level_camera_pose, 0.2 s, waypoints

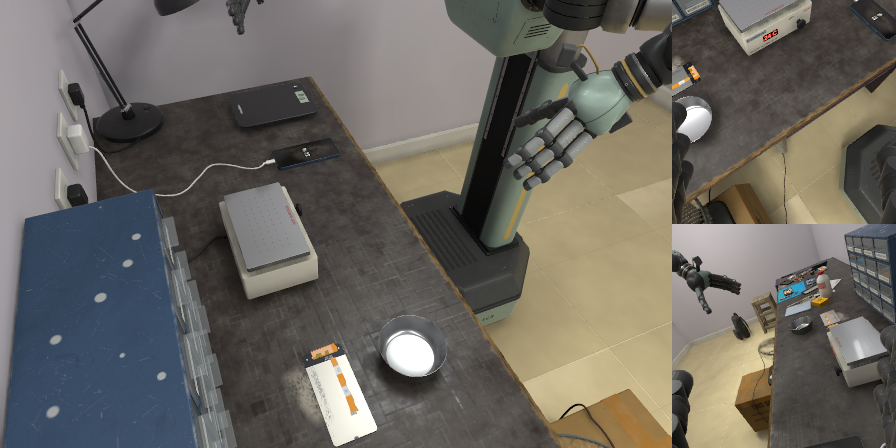R -145 402 1021, 40 14 -91, -89 29 -34, 126, tips 0 -75 145, 23 74 147, 0 74 147, -23 74 147. L 287 437 585, -65 75 13, 28 8 96, 126, tips 0 76 145, 23 -74 147, 0 -74 147, -23 -74 147. Camera 734, 0 72 69, 100 0 0
R464601505540514409411529466126t500500500i500500500m500500500r500500500 L572609396435575513528508596126t500500500i500500500m500500500r500500500

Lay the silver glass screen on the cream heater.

R464595505539514409411529466126 L572604396435575512528508596126
